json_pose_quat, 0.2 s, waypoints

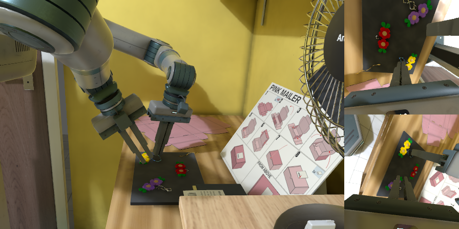R 503 2 81, 41 30 -86, 73 45 50, 13. L 512 131 40, -24 6 -97, -80 -57 17, 2. Base. Camera 677 -667 416, -15 94 -30, 98 17 5
{"right": {"position": [0.503, 0.002, 0.081], "rotation": [0.111, 0.465, 0.846, 0.237], "gripper": 0.013}, "left": {"position": [0.512, 0.131, 0.040], "rotation": [0.031, 0.878, -0.461, -0.122], "gripper": 0.002}, "base": [0.000, 0.000, 0.000]}

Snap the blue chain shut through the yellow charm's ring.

{"right": {"position": [0.502, -0.019, 0.086], "rotation": [0.111, 0.466, 0.846, 0.235]}, "left": {"position": [0.514, 0.128, 0.026], "rotation": [-0.045, 0.886, -0.451, -0.092], "gripper": 0.000}}
